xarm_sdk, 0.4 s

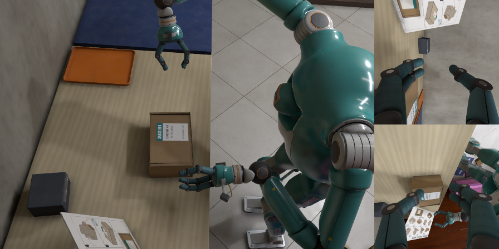R 523 -212 204, -17 46 -87, -98 -13 12, 50, tips 0 -34 146, 12 33 147, -12 33 147. L 485 233 163, 100 8 -6, 6 3 100, 50, tips 0 34 145, 12 -33 147, -12 -33 147. Base. Camera 520 757 1171, -4 -59 -81, -100 0 4
right.set_servo_cartesian([523.0, -211.6, 203.6, 172.0, 28.2, -86.4])
right.set_gripper_position(337)
right.move_thumb(0.0, -34.3, 146.0)
right.move_index(11.5, 32.6, 146.9)
right.move_middle(-11.5, 32.9, 146.9)
left.set_servo_cartesian([485.0, 233.4, 163.3, 93.3, 1.4, 94.4])
left.set_gripper_position(334)
left.move_thumb(0.0, 33.7, 145.2)
left.move_index(11.5, -33.1, 146.6)
left.move_middle(-11.5, -32.8, 146.9)
base.move(0.0, 0.0, 0.0)

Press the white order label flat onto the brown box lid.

right.set_servo_cartesian([524.3, -235.8, 211.2, 171.7, 28.0, -86.4])
right.set_gripper_position(341)
right.move_thumb(0.0, -34.5, 146.0)
right.move_index(11.5, 33.0, 146.9)
right.move_middle(-11.5, 32.5, 146.9)
left.set_servo_cartesian([485.1, 233.4, 162.1, 93.5, 1.4, 94.6])
left.set_gripper_position(336)
left.move_thumb(0.0, 33.8, 145.2)
left.move_index(11.5, -33.3, 146.5)
left.move_middle(-11.5, -33.0, 146.8)
base.move(-0.1, 0.0, 0.0)
